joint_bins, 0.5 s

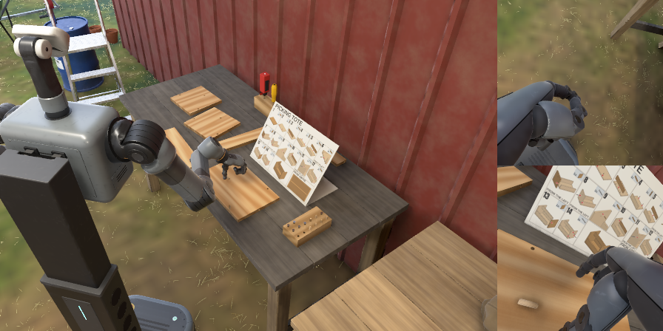R joints 11 24 -29 76 -12 -72 91, 562 -326 858, 1 -1 -100, 55 -83 1, 53, tips 17 -3 124, 28 91 125, 6 44 74, -13 40 67. L joints -13 71 -41 116 42 -30 134, 387 273 880, 24 -81 -54, -22 -59 78, 0, tips 35 -78 94, 29 -109 121, 6 -41 65, -13 -37 60. Torso joints 839. Base. Camera -696 -720 2048, 73 19 -66, 24 -97 -1

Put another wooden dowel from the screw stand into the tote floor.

73 187 155 187 164 169 82 56 128 141 128 126 113 128 128 128 128 128 128 128 128 128 128 128 129 128 128 0 128 128 128 128 128 128 128 128 128 128 128 128 128 128 128 128
